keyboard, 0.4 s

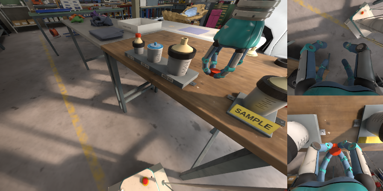R 215 157 254, 0 100 0, -9 0 -100, 21, tips 0 -17 122, 17 0 122, 0 17 123, -17 0 122. L -453 31 39, 0 100 0, 93 0 36, 58, tips 0 35 123, 35 0 123, 0 -36 123, -36 0 123. Base. Head -21 46. Camera 249, 0 72 69, 100 0 0

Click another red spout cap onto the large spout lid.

R> a34 r77 w53 x14
